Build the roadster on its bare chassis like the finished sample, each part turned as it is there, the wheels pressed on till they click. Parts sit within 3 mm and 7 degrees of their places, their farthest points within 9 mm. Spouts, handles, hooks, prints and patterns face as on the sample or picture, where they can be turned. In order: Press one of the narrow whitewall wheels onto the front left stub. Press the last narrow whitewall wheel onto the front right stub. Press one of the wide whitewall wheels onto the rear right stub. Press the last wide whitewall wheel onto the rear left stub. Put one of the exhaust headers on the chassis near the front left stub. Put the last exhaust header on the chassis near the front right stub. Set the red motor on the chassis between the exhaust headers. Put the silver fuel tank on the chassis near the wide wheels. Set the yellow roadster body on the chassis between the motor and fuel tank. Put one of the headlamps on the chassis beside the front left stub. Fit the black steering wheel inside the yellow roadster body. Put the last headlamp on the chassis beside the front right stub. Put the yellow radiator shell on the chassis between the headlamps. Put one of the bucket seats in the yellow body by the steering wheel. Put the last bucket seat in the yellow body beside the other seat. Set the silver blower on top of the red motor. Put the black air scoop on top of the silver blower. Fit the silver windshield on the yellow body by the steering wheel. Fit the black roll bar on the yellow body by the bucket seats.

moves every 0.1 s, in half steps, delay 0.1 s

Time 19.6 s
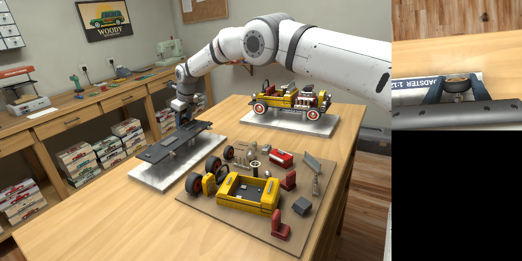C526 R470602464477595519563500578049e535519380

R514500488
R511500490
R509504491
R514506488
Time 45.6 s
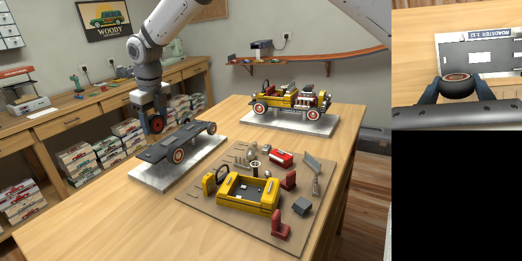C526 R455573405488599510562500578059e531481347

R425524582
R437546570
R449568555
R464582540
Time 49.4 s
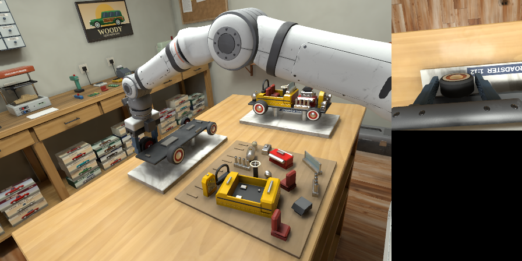C526 R440598424487599511563500578068e517514361

R508430498500498500500
R535426489499484498500
R567432477500466496497
R596452468499446494500
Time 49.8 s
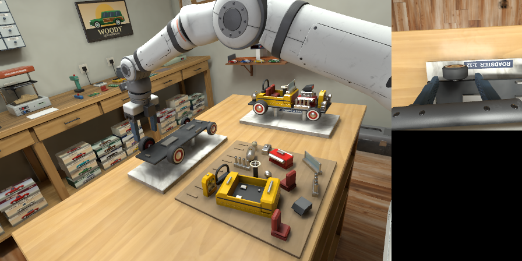C526 R445585422487599510557500582068e520505359

R611474462499432494500
R619494460497426495500
R621504459497426495500
R621516459496428497500
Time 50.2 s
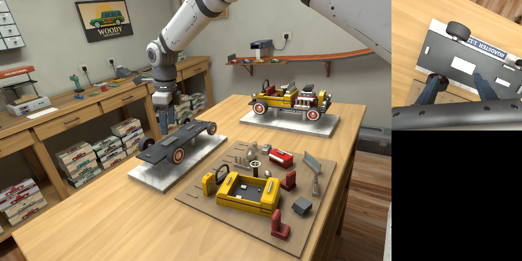C526 R468580414487599502512499599065e534484355

R617524461497430499500
R618530463497430499500
R615534462498430501500
R613542463497430504500
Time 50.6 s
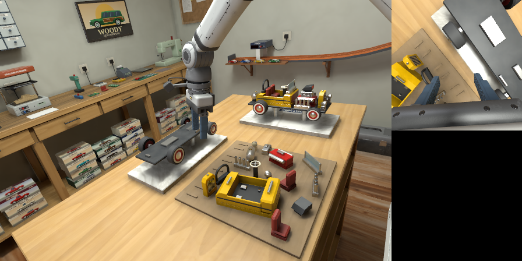C526 R492585406488599494462501593065e546473352

R608548466497432504500
R597558469497444504500
R581562475499458503500
R553556485498476501500
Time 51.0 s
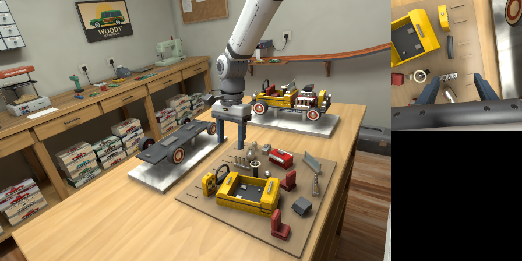C526 R513596398489599487427501568065e555469353

R528542493500490500500
R508522498
hold
R500500500
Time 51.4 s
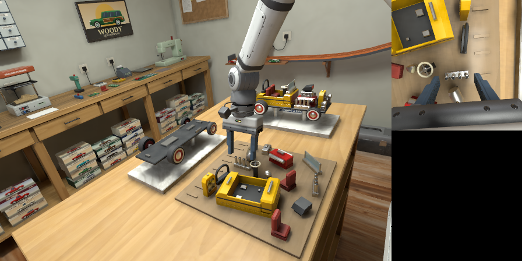C526 R519603397489598486422501562065e556472357

hold
R499502498
R499512498
R498526496
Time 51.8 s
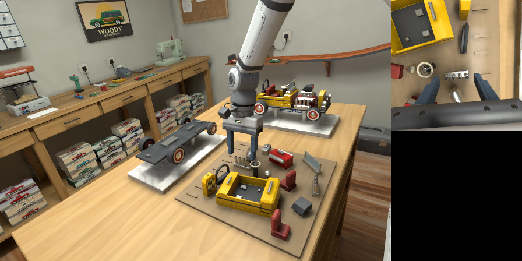C526 R519603397490598486422501562065e555472357

R499538498
R500540500
R500532500
R500520500
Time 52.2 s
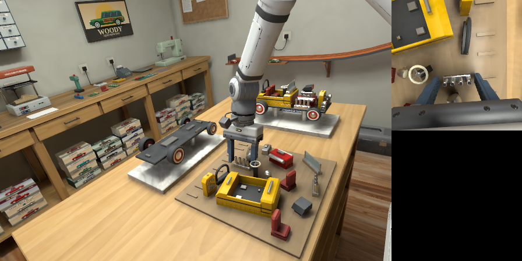C526 R519611396490598486422501562065e553475360

R500510500
hold
hold
R500498500499500498460
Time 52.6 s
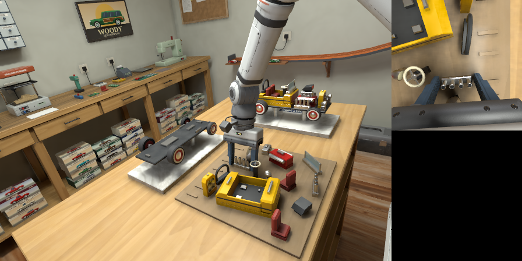C526 R519613397490598486422501562065e552477362

R500500500499500498460
R500500500500500500460
R502500499500500500460
R502500499500500500490
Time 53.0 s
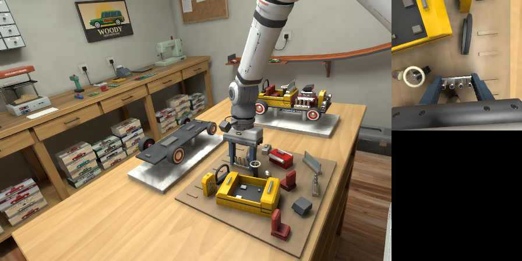C526 R519613397490598486422501562056e552477362

R499500498500500500490
R500500500500500500490
R500500500
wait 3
R496484502
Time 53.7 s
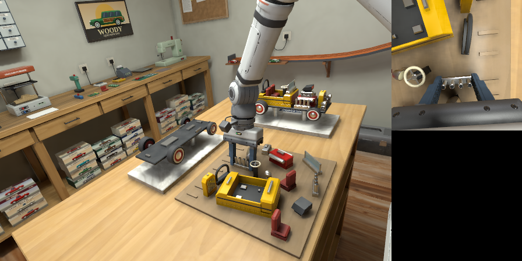C526 R519613396490598486422501562055e552477362

R489464510500504500500
R473442527502520499500
R456430547503538496500
R438428565502558495500
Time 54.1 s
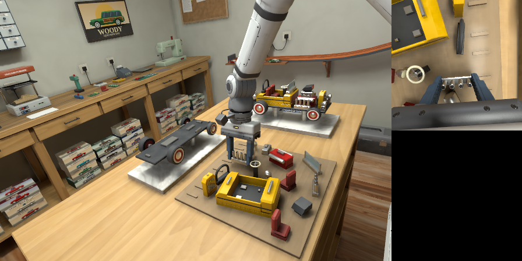C526 R516606399490599487426501567055e553475359

R429434576502574495500
R423444583503580496500
R420450585504580498500
R419458588503580501500
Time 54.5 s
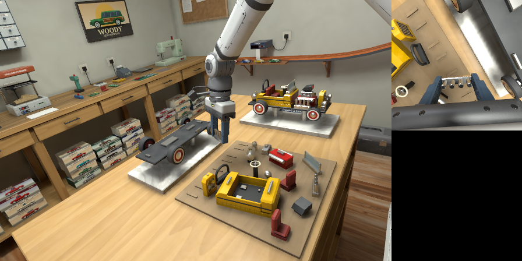C526 R502593414489599494465502594055e550476359

R417462589504580503500
R417472589502582504500
R418482586503582505500
R425502582503576505500
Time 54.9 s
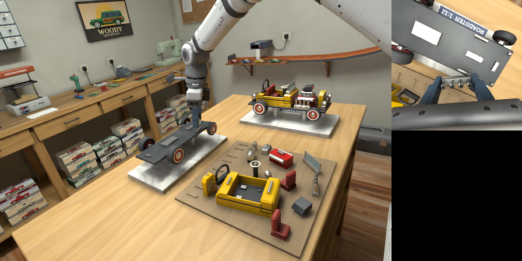C526 R485585433488599503522500597055e543486364

R433516572504564507500
R455528548503538505500
R476530523502516504500
R493520508
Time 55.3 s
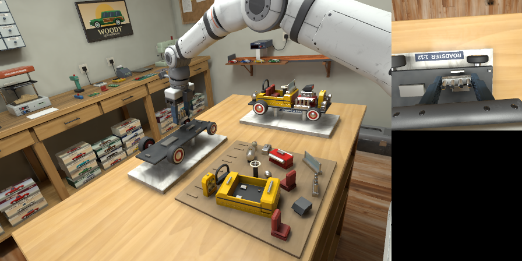C526 R472588447488599510562500579055e535503372

R499508503
hold
hold
hold
R502506499
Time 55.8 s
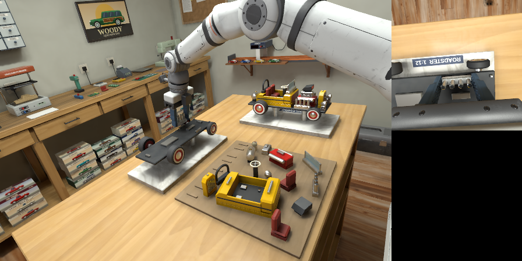C526 R471590448487599511563500577055e534505373

R502514499
R502518499
R500518500
R500516500
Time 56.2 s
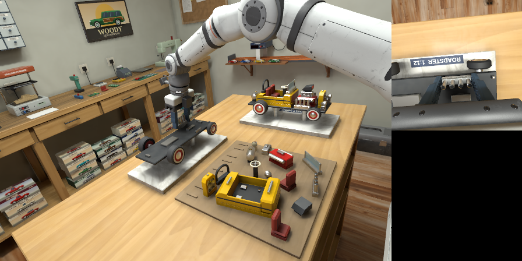C526 R471593448487599511563500578055e534506373

R500518500
hold
hold
R500506500
R500500500497500499510
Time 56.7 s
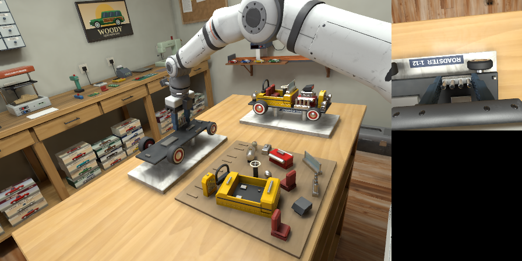C526 R471594448487599511563500578055e533507373

R500500500497500499509
R500500500500500500500
hold
hold
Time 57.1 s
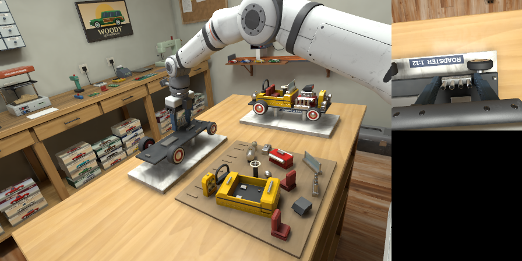C526 R471594448487599510563500577065e533507373

hold
hold
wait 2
R500480500
R502460499
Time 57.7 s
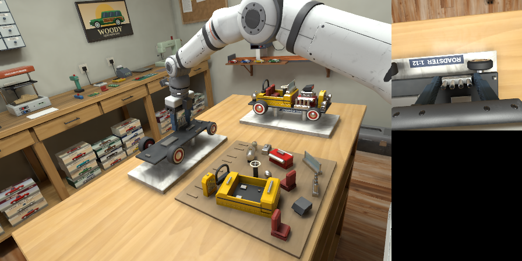C526 R471594448487599510563500577064e533507373

R506438495
R515430486500498500506
R540434460498496496500
R570446434496496493500
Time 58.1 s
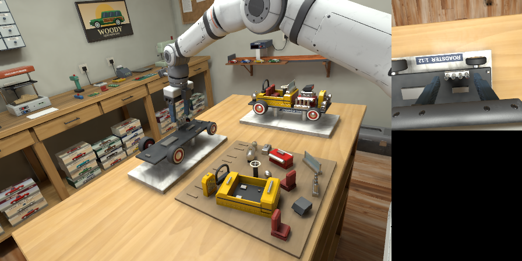C526 R472583447487599510563500578064e535500371

R589466415496494491500
R595484409495492489500
R598500406494490487500
R598506406492492488500
